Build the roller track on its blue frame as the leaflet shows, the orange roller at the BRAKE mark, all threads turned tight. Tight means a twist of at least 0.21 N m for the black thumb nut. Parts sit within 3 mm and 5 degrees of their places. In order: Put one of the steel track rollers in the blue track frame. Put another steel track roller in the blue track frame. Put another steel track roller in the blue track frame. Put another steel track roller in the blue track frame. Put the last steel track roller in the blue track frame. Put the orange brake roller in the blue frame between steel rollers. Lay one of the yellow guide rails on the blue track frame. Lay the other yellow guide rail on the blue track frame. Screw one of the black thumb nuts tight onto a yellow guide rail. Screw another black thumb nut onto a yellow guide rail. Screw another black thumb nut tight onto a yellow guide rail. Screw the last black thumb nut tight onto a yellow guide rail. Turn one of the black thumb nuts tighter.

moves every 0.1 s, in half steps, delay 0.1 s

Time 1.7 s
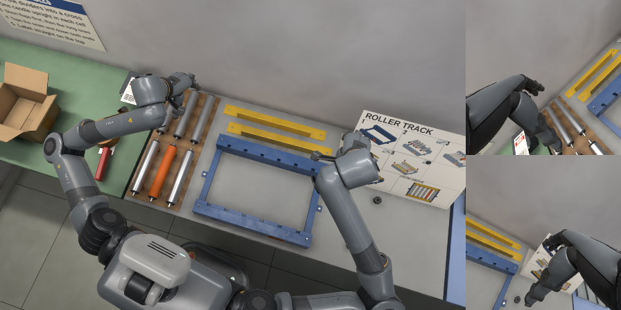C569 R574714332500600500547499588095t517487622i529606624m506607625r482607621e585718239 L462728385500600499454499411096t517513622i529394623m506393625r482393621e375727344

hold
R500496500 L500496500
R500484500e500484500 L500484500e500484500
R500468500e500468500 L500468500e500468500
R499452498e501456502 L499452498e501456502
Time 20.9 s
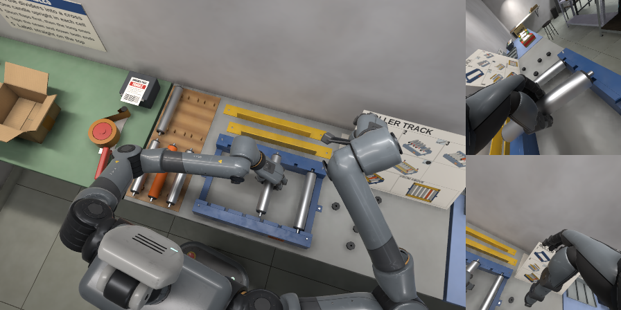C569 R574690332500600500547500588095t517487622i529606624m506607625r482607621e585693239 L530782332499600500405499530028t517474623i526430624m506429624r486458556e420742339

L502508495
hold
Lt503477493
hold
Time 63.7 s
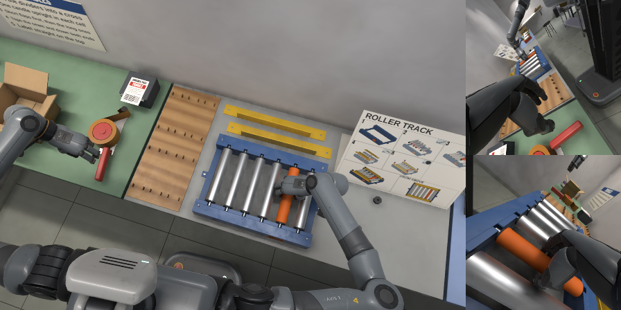C569 R549792326500600501405500530040t516518623i526576625m506574624r487540566e580709241 L378753347500600500402500521043t517483624i526424625m506424625r487460566e329703273

R494500501498500498500t501503500i500496500m500505501
R494488501t500505500i499494500m500503501
R493472505500502498500t500505500m500502501
R491450514500510498500t500504500i500500499
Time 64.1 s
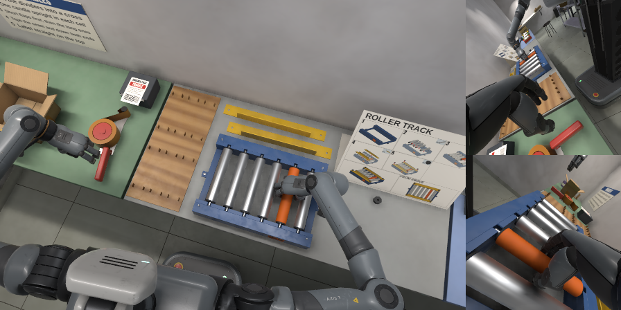C569 R548791326501600500405501530038t517520624i526574625m506575624r487540566e580709241 L378753347500600500402500521043t517483624i526424625m506424625r487460566e329703273

R491436526500522500500t500501500i500498500m500499500e506460497
R490444541500534500500t501513497i499492498m500492498r500500499
R486464554500544500500t502524493i499485497m500486496r500500497 L502500502
R480484563500554500500t500500501i500499500m500498500r500500501 L502500502
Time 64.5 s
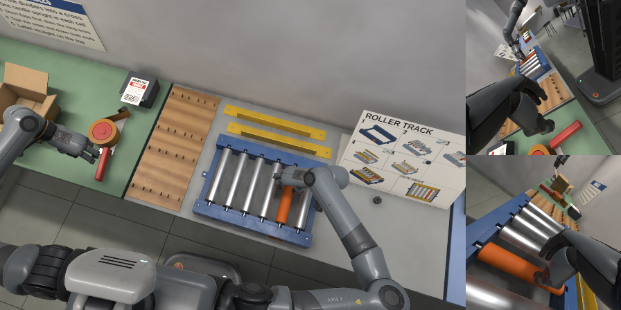C569 R546779331501600500410501544030t517525623i526570625m506574624r487540566e581702241 L378753347500600500402500521043t517483624i526424625m506424625r487460566e329703273

R479496569500560500500t499493503i500503502m500498502
R479500573502562500500t500498501i500500501m500499501r500500501
R480500575502560500500t501517494i499491497m500491497r500500497
R486500576502560500500t500497500i500501500m500499500r500501500
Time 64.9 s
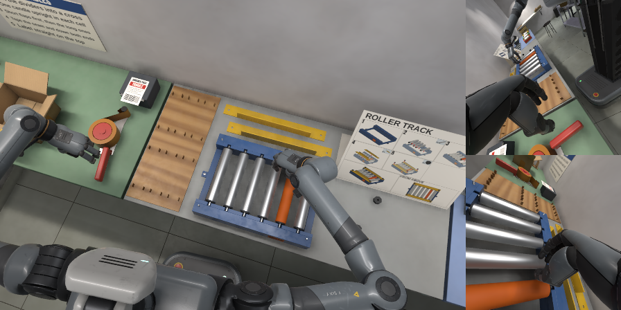C569 R542777346501600499437502577021t517529623i525566625m506568624r487540567e581705246 L378753348500600500402500521043t517483624i526424625m506424625r487460566e329703273

R494500576502562500500t499491502r500500501
R503502577502562500500
R507504578502562498500
R511508575502560498500
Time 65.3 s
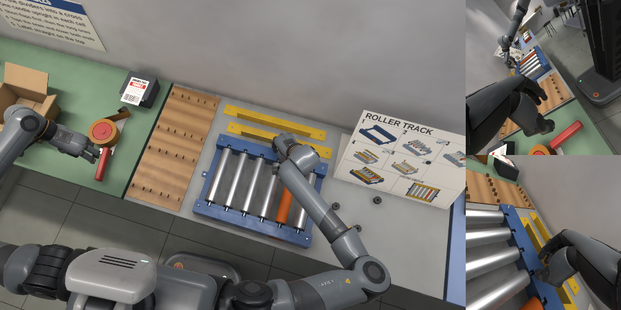C569 R541777362500600499477501597021t517528623i525567625m506566624r487540566e577716255 L378753348500600500402500521043t517483624i526424625m506424625r487460566e329703273

R509514569502556498500 L498500498
R507528558502548498500
R506538544502536498500
R505534526502522498500
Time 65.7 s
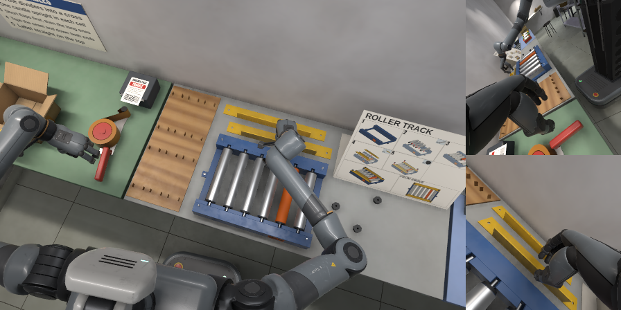C569 R543780377500600500518500598023t517527623i525567625m506567624r487540567e568726267 L378753348500600500402500521043t517483624i526424625m506424625r487460566e329703273

R504522511500512498500 L502498500
R503512504 L502498500
hold
hold
